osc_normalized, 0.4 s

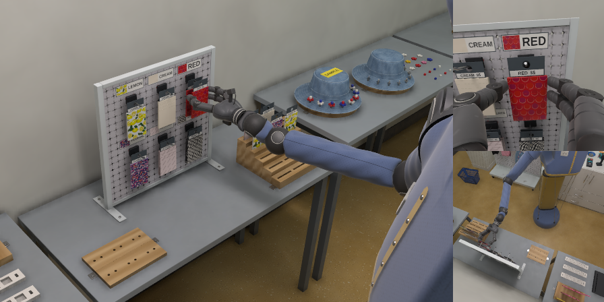R 854 -811 1128, 89 -46 -1, -46 -88 -12, 73, tips 0 -50 177, 15 44 178, -15 48 178. Base. Camera 221 834 2076, 26 -79 -56, -94 -34 5

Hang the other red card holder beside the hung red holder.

[0.117, -0.061, -0.028, 0.000, 0.000, 0.000, 0.23, 0.000, 0.000, 0.000, 0.000, 0.000, 0.000, 0.000, 0.000, 0.000, 0.000, 0.000, 0.000]
